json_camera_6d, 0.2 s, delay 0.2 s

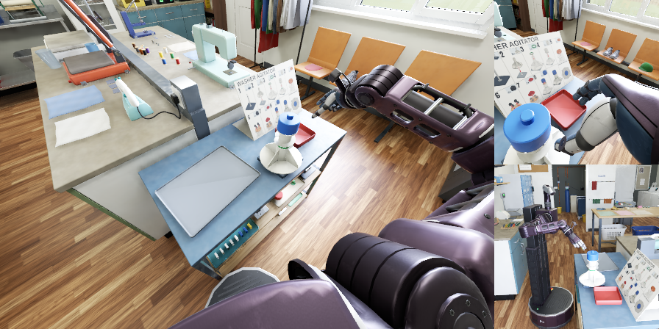R 233 -181 541, -45 32 84, 50 -68 53, 61, tips 13 2 104, 20 76 106, 5 76 105, -9 34 56, -18 33 50. Base. Head -22 51. Camera 1421, 0 -62 -78
{"arm": {"position": [0.233, -0.181, 0.541], "rotation": [-0.739, -0.658, -0.148, 0.503, -0.684, 0.528], "gripper": 0.061, "thumb": [0.013, 0.002, 0.104], "index": [0.020, 0.076, 0.106], "middle": [0.005, 0.076, 0.105], "ring": [-0.009, 0.034, 0.056], "little": [-0.018, 0.033, 0.050]}, "base": [0.000, 0.000, 0.000], "head": [-0.376, 0.898]}

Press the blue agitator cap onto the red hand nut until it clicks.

{"arm": {"position": [0.303, -0.151, 0.508], "rotation": [-0.414, -0.861, -0.295, 0.766, -0.504, 0.398], "gripper": 0.061, "thumb": [0.013, 0.003, 0.104], "index": [0.020, 0.076, 0.105], "middle": [0.005, 0.076, 0.105], "ring": [-0.009, 0.034, 0.056], "little": [-0.018, 0.033, 0.050]}, "base": [0.000, 0.000, 0.000], "head": [-0.375, 0.898]}
